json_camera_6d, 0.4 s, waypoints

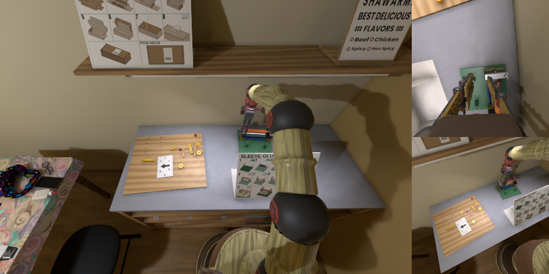R 250 -63 1003, 0 60 80, 15 -79 60, 36. Base. Camera 932, 0 -61 -79
{"arm": {"position": [0.250, -0.063, 1.003], "rotation": [-0.989, -0.117, 0.089, 0.147, -0.788, 0.598], "gripper": 0.036}, "base": [0.000, 0.000, 0.000]}

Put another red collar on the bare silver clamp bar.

{"arm": {"position": [0.102, -0.031, 0.989], "rotation": [-0.989, -0.119, 0.085, 0.146, -0.785, 0.603], "gripper": 0.036}, "base": [0.000, 0.000, 0.000]}
